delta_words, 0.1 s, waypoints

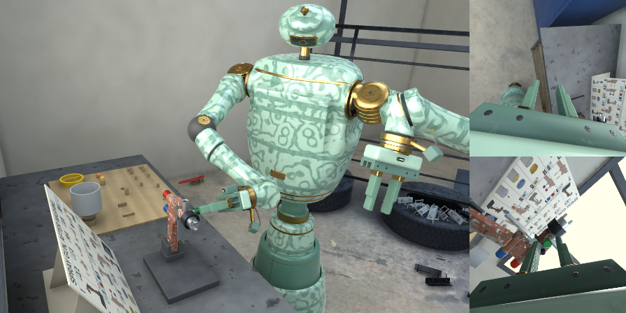R -68 493 837, -85 0 -52, 45 -49 -74, 32. L 318 376 682, -21 94 -26, -95 -26 -17, 34. Base. Camera 708, 2 37 93, 100 -4 0

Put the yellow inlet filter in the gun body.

R right 16 away 10 tipaway 0 L left 1 away 1 tipaway 0 B500500500
